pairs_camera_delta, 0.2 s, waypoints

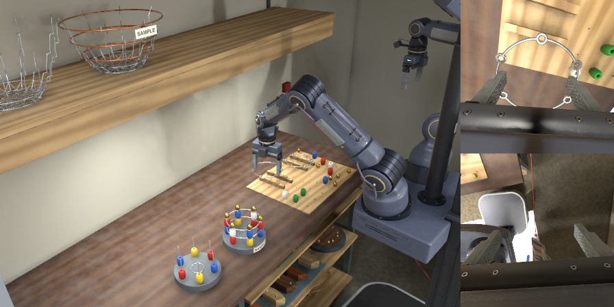R 748 -294 1732, 5 87 48, 73 -36 59, 110. L 148 63 1685, 4 87 49, 85 22 -47, 91. Base. Camera 993, -4 -87 -48

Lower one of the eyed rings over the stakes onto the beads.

R: position x=+0 y=+0 z=+0 rotation rx=+0.1 ry=+0.0 rz=+0.0 | L: position x=-29 y=+7 z=-52 rotation rx=-0.3 ry=-4.3 rz=-2.5 grip=+3
